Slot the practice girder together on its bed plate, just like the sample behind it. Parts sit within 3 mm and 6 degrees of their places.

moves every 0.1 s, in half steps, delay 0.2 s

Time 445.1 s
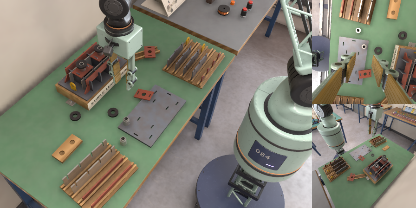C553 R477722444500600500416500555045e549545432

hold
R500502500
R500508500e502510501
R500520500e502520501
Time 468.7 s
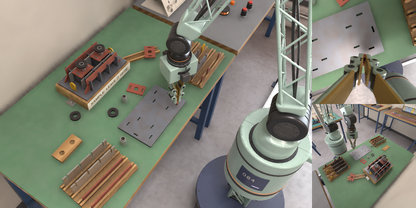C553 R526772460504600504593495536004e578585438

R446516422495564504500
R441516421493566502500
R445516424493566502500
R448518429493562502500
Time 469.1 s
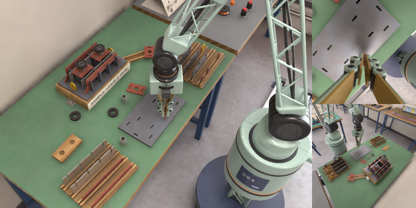C553 R513775442505600502599496484004e568588431

R457518438494552501500
R464522451496540502500
R473524465496530502500
R486520479495518504500
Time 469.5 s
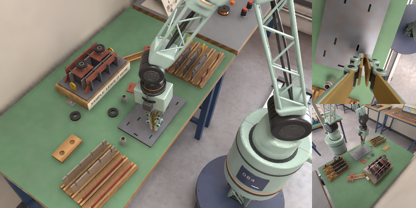C553 R505779431505600500588495453004e559591426

R493510490496510502500
R496504495
hold
hold
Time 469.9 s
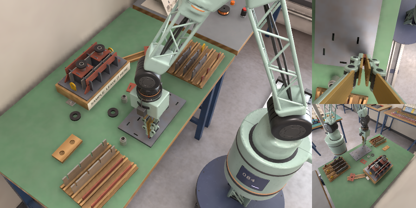C553 R503781428504600498583495445004e555593426

hold
R502506501
R503512500
R500514500
R500510500
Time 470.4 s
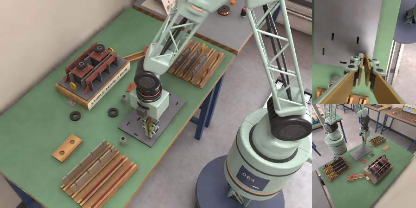C553 R503783428504600498584495445004e554593426

R499504502
R499502502
R496504502
R496504502502500501500
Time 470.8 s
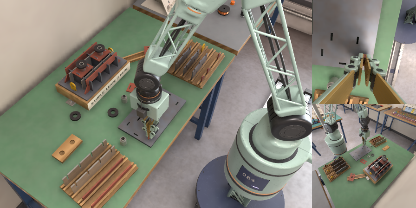C553 R503784428504600498584495445004e553594426

R499506502502500504500
R501508498502500507500
R502508497504500505500
R502508497503500502500
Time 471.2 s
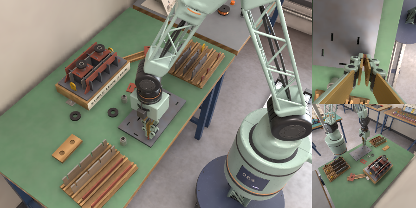C553 R503785429501600499584498445005e553594426

hold
hold
hold
R500502500500500500513
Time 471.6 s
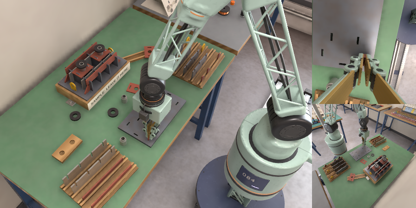C553 R503786428500600500584500445004e553594425

hold
hold
hold
hold
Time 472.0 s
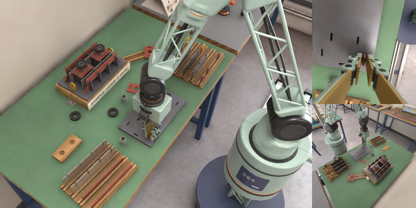C553 R503786428500600500584500445019e553594425

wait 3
R500490500
R500476500
R502452501
R503434502
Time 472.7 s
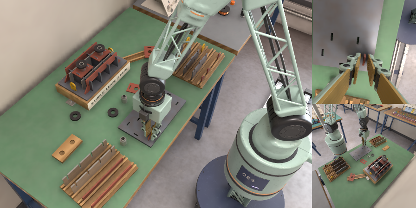C553 R503784428500600500584500445019e555593425

R510424513
R521428528
R537450550
R551474568
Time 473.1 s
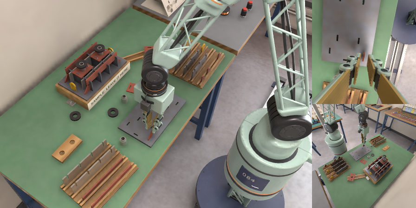C553 R506769431499600500584501445019e571586425

R559494581
R565500586
R567504590
R567504590504498498500
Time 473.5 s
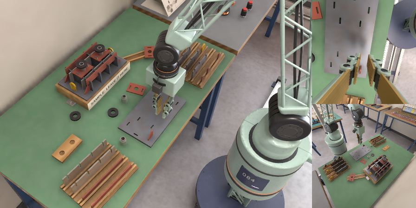C553 R517765447499600499584500445019e582583432

R569504591
R570504590
R570504590
R569504589
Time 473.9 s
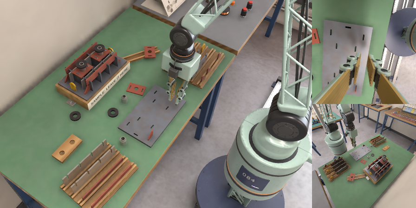C553 R531766466497600498584501446019e590582439

R569504589
R565504586
R567504587
R566506589506498495500
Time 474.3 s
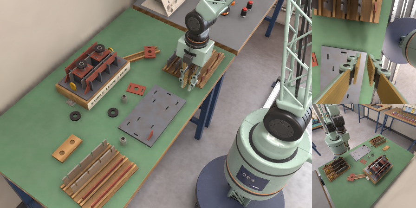C553 R547767486497600497584501446019e595581446

R563506582
R556508572
R546514559506500492500
R535520546
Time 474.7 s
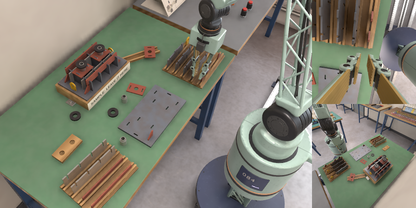C553 R558767500497600498585502447019e599582455

R524518531
R514510518
R506506509
hold
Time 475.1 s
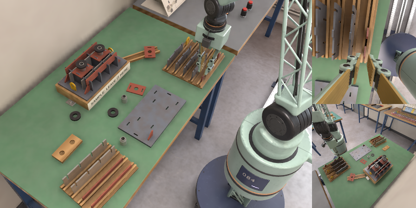C553 R564771508499600499585500447019e599584460

hold
hold
R502508501
R502520501
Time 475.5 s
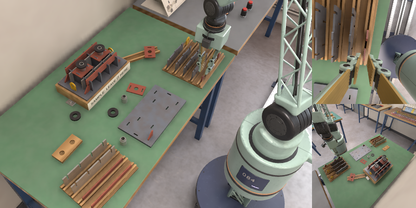C553 R564771508500600500585500447019e598584460

R500536500
R501546498
R501546498
R500538500
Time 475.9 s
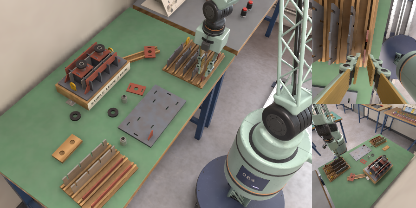C553 R564778508500600500585500447019e593587467

R500526500
R500516500
R501506498
hold
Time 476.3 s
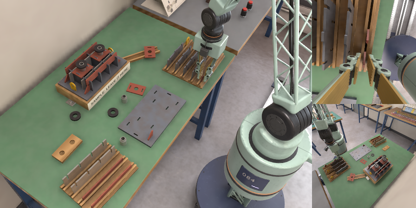C553 R564784508500600500585500447019e589590473

hold
R500500500
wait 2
R500500500500500500481
hold
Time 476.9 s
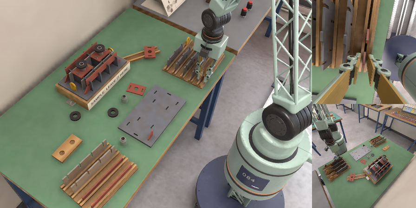C553 R564784508500600500585500447019e589590473

hold
hold
hold
hold
hold
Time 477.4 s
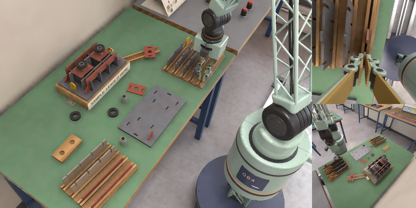C553 R564784508500600500585500447004e589590473

hold
R500488500
R500474500
R498450496
R490436490
R476434472
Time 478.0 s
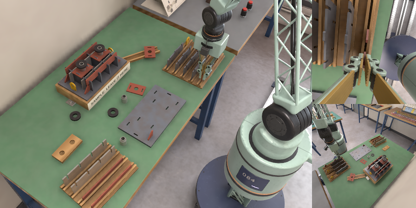C553 R564779508500600500585500447004e593587467

R456450455498500499500
R441478436497500498500
R432502424496502499500
R427520418494502501500
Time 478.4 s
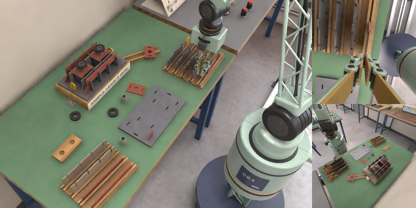C553 R556768499502600502584499446004e596582453

R426528415493500500500
R430532420492500501500
R437534431
R452534444
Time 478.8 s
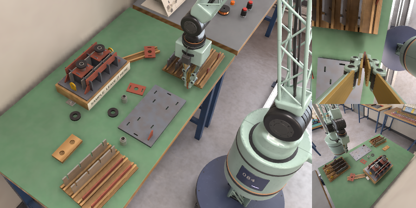C553 R539774481506600501584496446004e583585450

R465536459495502504500
R480530477
R488522486
R495510494
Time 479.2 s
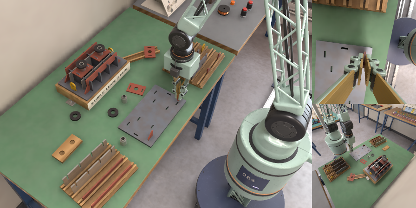C553 R533780473505600500583496445004e573588450

hold
hold
R500508500
R500514500
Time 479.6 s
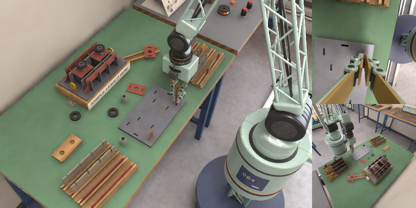C553 R532781473504600499583496445004e572589451

R500514500
R500508500
R499504502
R498502503
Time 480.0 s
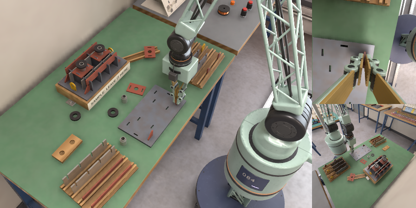C553 R532784473504600498583496445004e569590452

hold
R497504500
R498504499500500503500
R501506498504500505500
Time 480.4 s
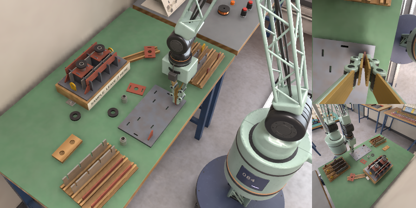C553 R532784473504600498583496445004e568591452

R503508500502500507500
R501508498502500504500
hold
hold
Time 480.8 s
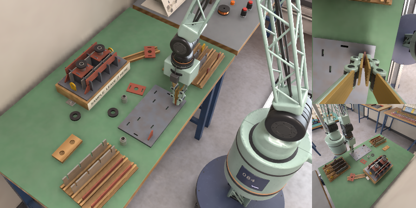C553 R532786473500600500584500445004e569590452

R500502500
hold
R500502500500500500513
hold
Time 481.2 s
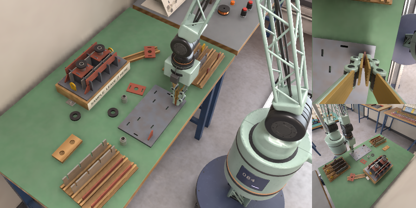C553 R532786473500600500584500445004e569590452

hold
hold
hold
hold
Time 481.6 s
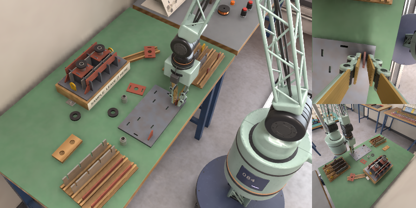C553 R532786473500600500584500445019e568591453

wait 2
R500488500
R500474500
R503450500
R503432502
R514422515
